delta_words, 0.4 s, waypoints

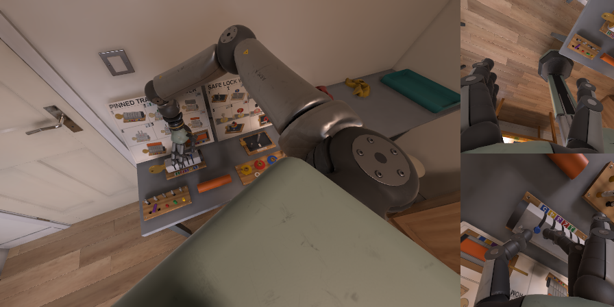R -191 600 414, 15 97 -19, -48 -10 -87, 16, tips 0 -17 145, 23 88 141, 0 16 146, -23 88 141. L -504 260 16, 0 100 0, 75 0 66, 126, tips 0 76 145, 23 -74 147, 0 -74 147, -23 -74 147. Base. Head -41 56. Camera 690, 0 83 56, 100 0 0

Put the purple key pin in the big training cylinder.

R up 28 open 3t500498500i500514490m500502500r500514489 L right 0 tipaway 0
